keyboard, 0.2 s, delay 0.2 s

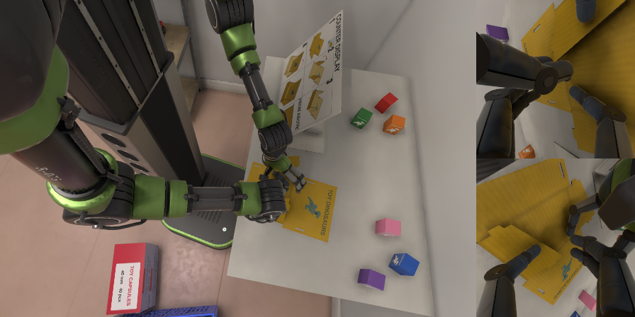R 136 794 206, 39 79 47, 50 -61 61, 45, tips 0 -31 145, 12 30 147, -12 30 147. L 198 808 250, 55 69 -47, -52 72 45, 43, tips 0 30 145, 12 -30 147, -12 -30 147. Base. Camera 844, 2 92 39, 100 -2 0

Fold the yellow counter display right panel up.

R> x1 L> z34
